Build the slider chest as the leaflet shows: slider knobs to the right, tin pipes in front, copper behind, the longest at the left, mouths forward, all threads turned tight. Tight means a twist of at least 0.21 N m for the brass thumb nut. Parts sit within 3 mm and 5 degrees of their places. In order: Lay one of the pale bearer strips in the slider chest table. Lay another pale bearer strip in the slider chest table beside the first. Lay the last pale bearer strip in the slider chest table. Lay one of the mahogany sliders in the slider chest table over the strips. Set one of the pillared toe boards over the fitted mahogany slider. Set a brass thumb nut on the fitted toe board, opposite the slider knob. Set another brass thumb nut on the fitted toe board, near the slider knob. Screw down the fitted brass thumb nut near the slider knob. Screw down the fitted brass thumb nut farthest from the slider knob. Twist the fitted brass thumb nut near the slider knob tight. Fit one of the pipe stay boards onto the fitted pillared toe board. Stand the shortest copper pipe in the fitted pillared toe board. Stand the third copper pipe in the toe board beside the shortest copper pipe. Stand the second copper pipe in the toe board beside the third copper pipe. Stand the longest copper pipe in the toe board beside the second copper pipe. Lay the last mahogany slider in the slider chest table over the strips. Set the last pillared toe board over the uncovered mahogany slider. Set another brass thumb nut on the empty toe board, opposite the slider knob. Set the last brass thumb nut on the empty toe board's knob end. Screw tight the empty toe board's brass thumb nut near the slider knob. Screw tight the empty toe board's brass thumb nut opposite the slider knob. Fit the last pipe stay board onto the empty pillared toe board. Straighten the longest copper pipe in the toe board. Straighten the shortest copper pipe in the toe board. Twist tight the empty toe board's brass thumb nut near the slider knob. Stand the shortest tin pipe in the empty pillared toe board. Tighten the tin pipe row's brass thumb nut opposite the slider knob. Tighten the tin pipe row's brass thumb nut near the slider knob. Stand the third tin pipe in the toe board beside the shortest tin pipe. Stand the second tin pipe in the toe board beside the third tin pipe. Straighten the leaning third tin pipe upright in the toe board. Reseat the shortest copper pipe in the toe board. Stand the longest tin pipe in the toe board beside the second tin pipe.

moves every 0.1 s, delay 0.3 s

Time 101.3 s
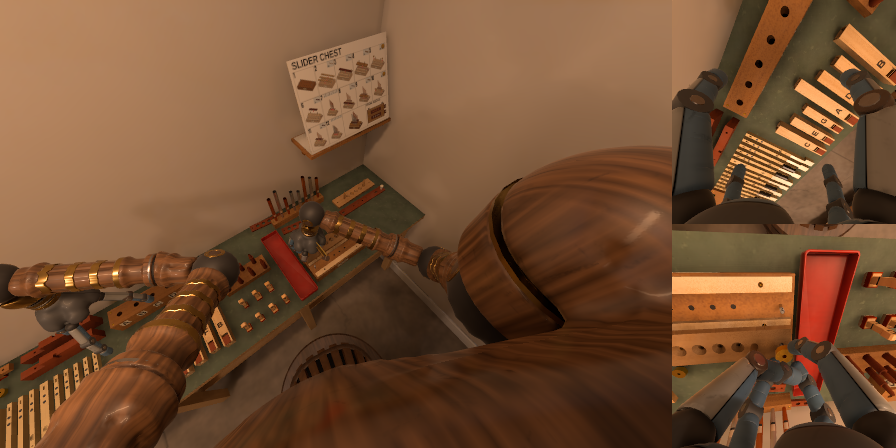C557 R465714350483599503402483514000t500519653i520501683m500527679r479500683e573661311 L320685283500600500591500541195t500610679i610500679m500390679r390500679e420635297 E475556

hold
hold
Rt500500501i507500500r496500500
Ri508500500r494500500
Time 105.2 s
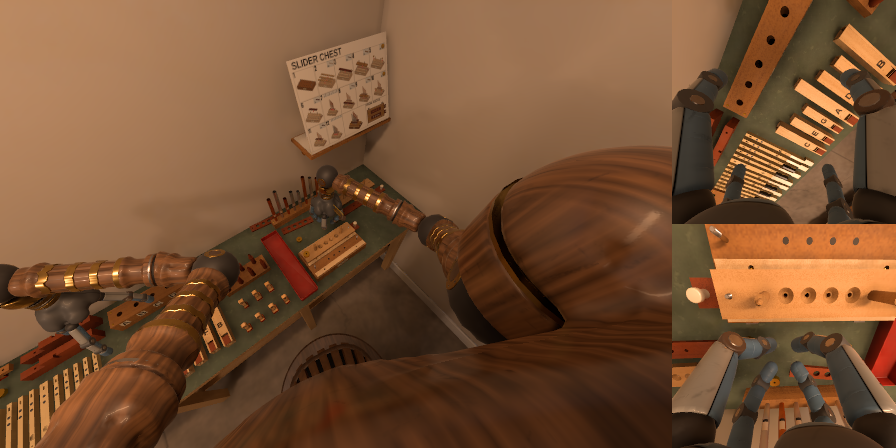C557 R487719394495600500401495514036t500472679i528500679m500528679r472500679e574646331 L320685283500600500591500541195t500610679i610500679m500390679r390500679e420635296 E475556

R507508506
R501500500
hold
hold
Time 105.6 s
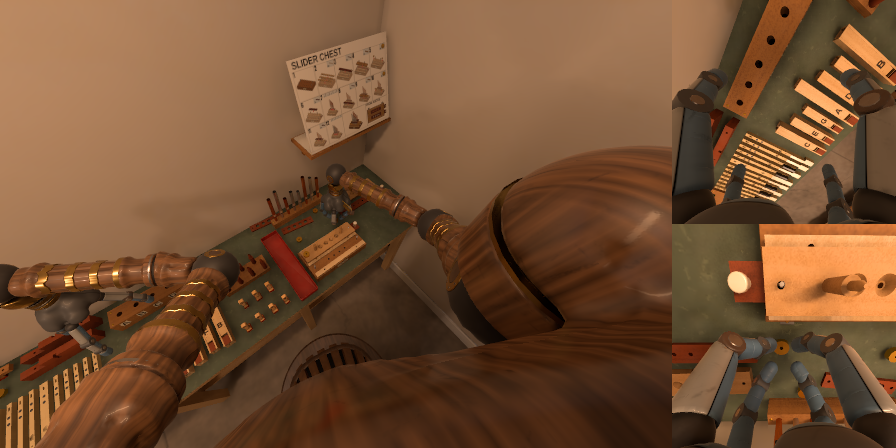C557 R497728406499600499401499513036t500472679i528500679m500528679r472500679e573644335 L320685283500600500591500541195t500610679i610500679m500390679r390500679e420635296 E475556

hold
hold
hold
hold
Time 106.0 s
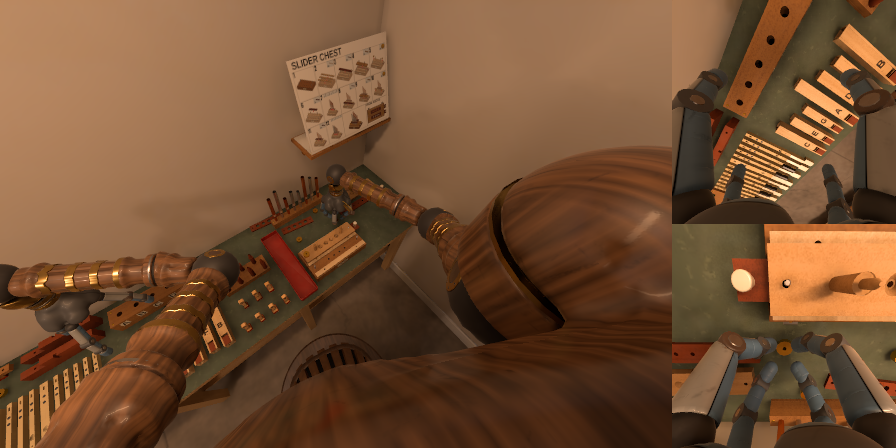C557 R497728406500600500401500514036t500472679i528500679m500528679r472500679e573643335 L320685283500600500591500541195t500610679i610500679m500390679r390500679e420635296 E475556

R499506499
R499513499
R500515499
R501512499
R501506499500500500500
hold
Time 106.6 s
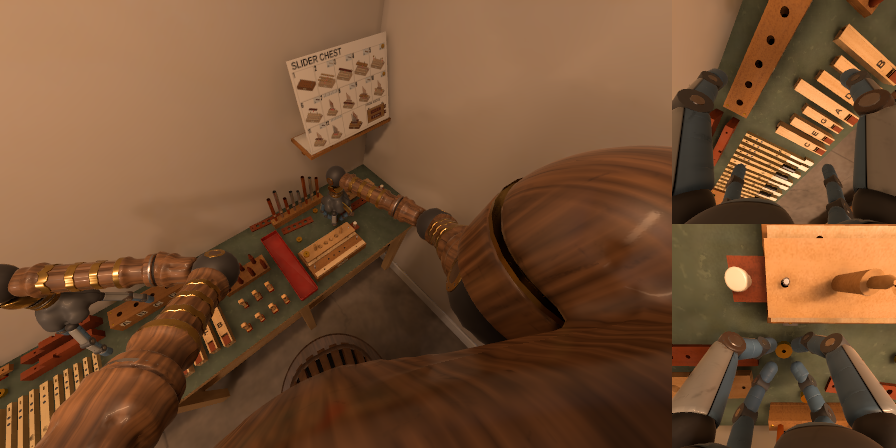C557 R496731406500600500401500513036t500472679i528500679m500528679r472500679e572644335 L320685283500600500591500541195t500610679i610500679m500390679r390500679e420635296 E475556

hold
hold
hold
Rt500503500i496500500m500498500r503500500
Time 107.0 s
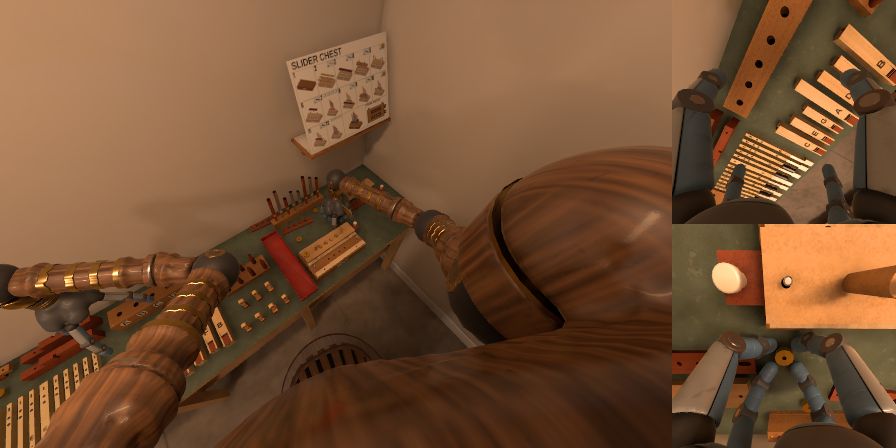C557 R497735406500600500401500514036t500472679i528500679m500528679r472500679e571645334 L320685283500600500591500541195t500610679i610500679m500390679r390500679e420635296 E475556

Rt500506500i494500500m500496500r505500500
Rm500496500
Rt500506500i494500499m500495500r505500500
Rt500506500i494500499m500495500r505500500
Rt500506500i494500500m500495500r505500500
Rt500503498i496500498m500497498r504500498
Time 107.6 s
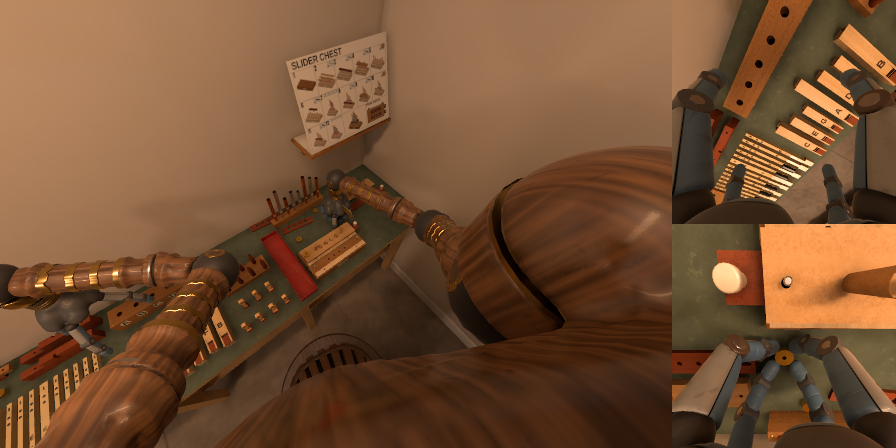C557 R497735406500600500401500514027t500478679i523500679m500525679r476500679e571645334 L320685283500600500591500541195t500610679i610500679m500390679r390500679e420635296 E475556

Rt500506495i490500494m500490494r510499494
Rt500511493i483500490m500484491r517499490
Rt500512493i482500489m500482490r518499490
R500498499t500510495i485500492m499486493r514499492
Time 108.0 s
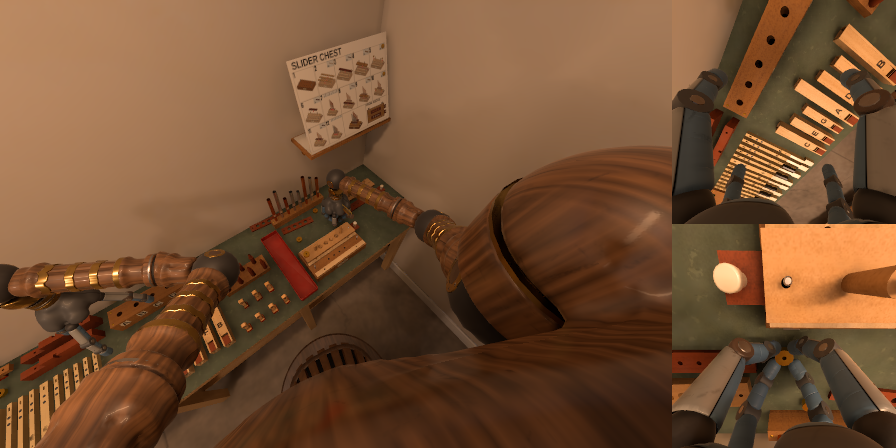C557 R497735406500600500401500514023t500480680i521500680m500523680r478501680e571645334 L320685283500600500591500541195t500610679i610500679m500390679r390500679e420635296 E475556

R500493499t500508496i488500493m499489494r512499494
R501487499
R504478497
R507469494
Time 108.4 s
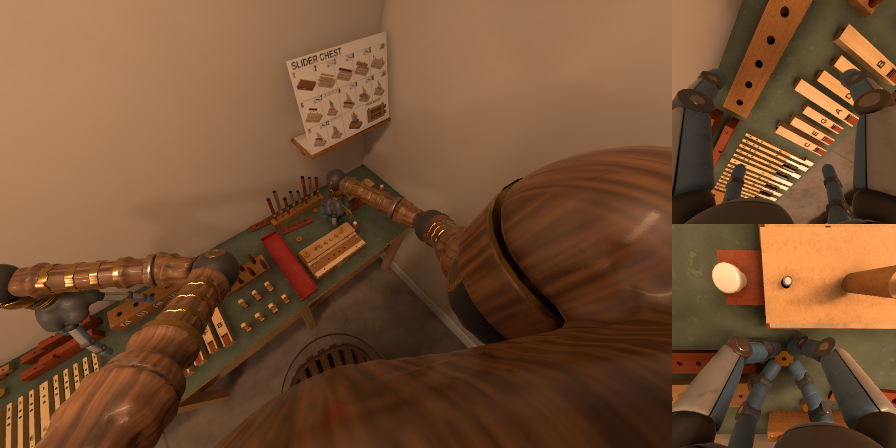C557 R497735406500600500401500514021t500481678i520500679m500521678r479501678e571645334 L320685283500600500591500541195t500610679i610500679m500390679r390500679e420635296 E475556

R514465489i487500493m499488494
R521467483t500510495i485500492m499486493r514499492e524496494
R525472477t500511494i483500491m499485492r516499491
R525477473t500512494m499484492r517499491
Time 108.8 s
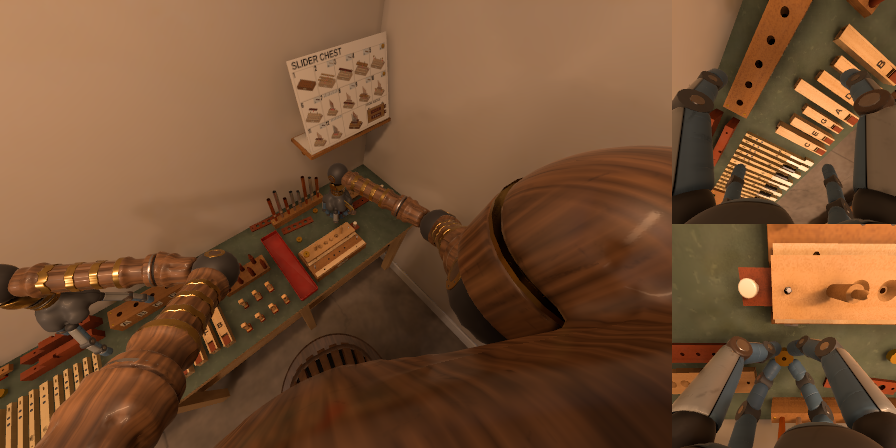C557 R498726405500600500401500514021t500481679i520500678m500522678r479501679e575644333 L320685283500600500591500541195t500610679i610500679m500390679r390500679e420635296 E475556

R520485467
R514492465
R506503475
R500511488
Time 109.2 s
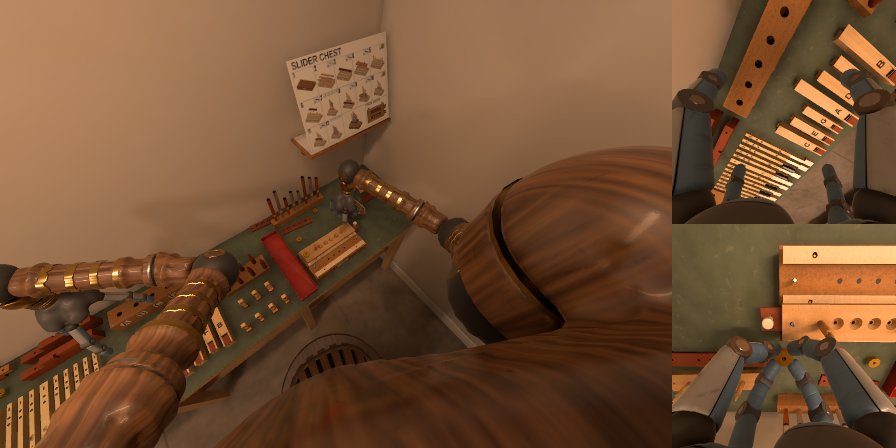C557 R508714396499600501401499514021t500481678i520500678m500521678r479501678e587645326 L320685283500600500591500541195t500610679i610500679m500390679r390500679e420635296 E475556

R499509496
R500503498499500499500
Rt500510495i485501492m499486493r514499493
Rt500508496i488501494m499489495r511499494
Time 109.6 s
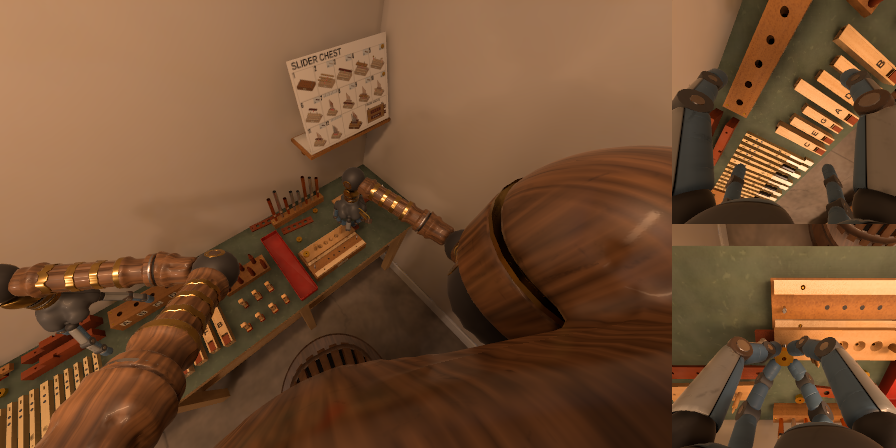C557 R511714386499600501401499514020t500481679i520500678m500521678r479501678e591648319 L319685284500600500591500541195t500610679i610500679m500390679r390500679e420635297 E475556

hold
Rr512499494
R499500499
R500502499
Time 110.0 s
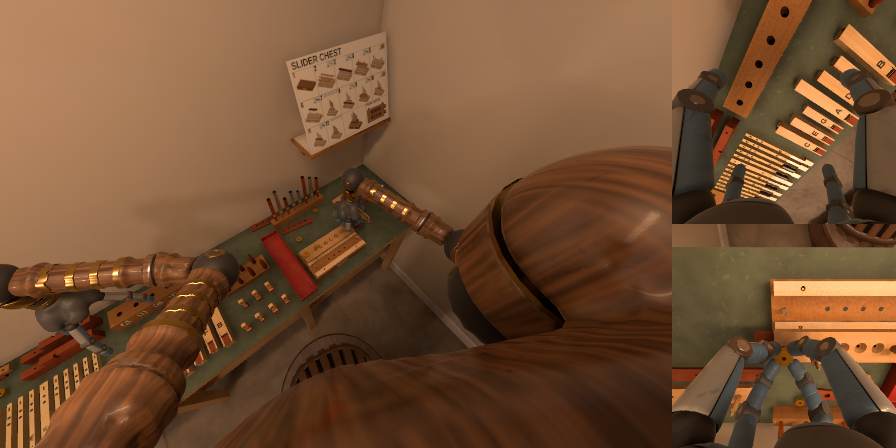C557 R511715386500600500401500514021t500481679i520500678m500522678r479501678e591649318 L320685283500600500591500541195t500610679i610500679m500390679r390500679e420635296 E475556

R500504499
R500505499
R500505498
R500505498
R500503499
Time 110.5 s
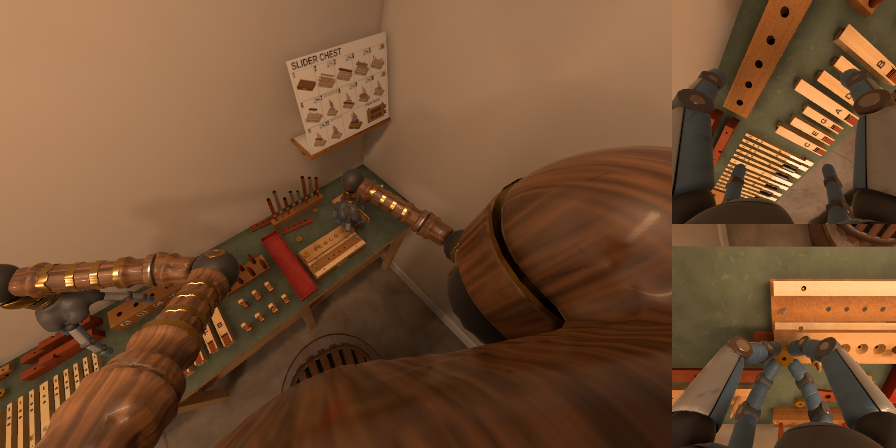C557 R511716386500600500401500514021t500481679i520500679m500522678r479501679e591649318 L320685283500600500591500541195t500610679i610500679m500390679r390500679e420635296 E475556

hold
R500500499i487500493m500488493r513500493
Ri488500494m500488494r512500494
Ri487500493r513500493
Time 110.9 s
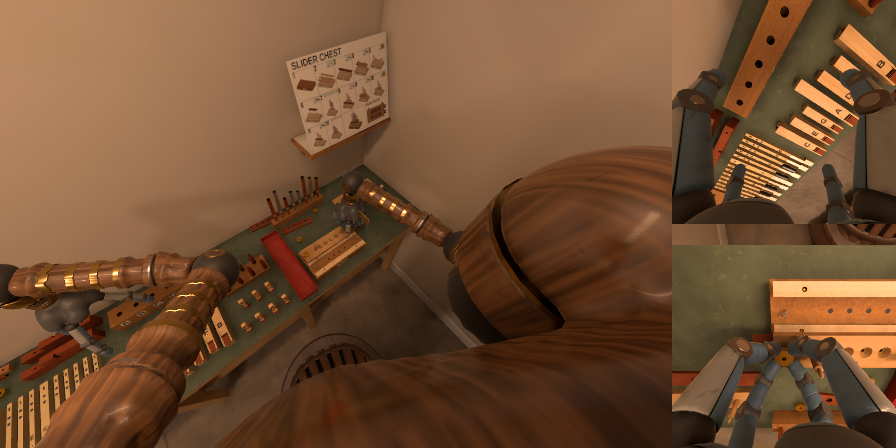C557 R511718386500600500401500514021t500481679i520500679m500522678r479500679e590649318 L320685283500600500591500541195t500610679i610500679m500390679r390500679e420635297 E475556

Rt500504498i493500497m500494497r506500497
Rt500501500i500501500m500500501r500500501
Rt500499500i501500500m500501500r499500500
Rt500498500i502500500m500502500r498500500
Rt500498499i502500499m500502499r498500499
Rt500497500i503500500m500503500r497500500
Rt500494500i505500500m500505500r495500500
Rm500504500
Rt500496500m500502500
